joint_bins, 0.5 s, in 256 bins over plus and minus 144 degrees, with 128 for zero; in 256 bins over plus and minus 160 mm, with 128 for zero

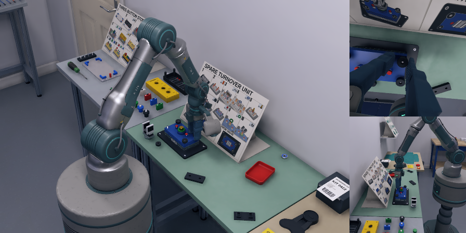R joints 2 36 116 0 28 -160, 516 -14 926, 0 0 -100, -37 -93 0, 32. Torso joints 260. Base. Camera -746 -1081 2218, 59 56 -58, 68 -74 -2

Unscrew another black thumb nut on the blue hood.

127 127 129 128 128 185 82 128 128 128 128
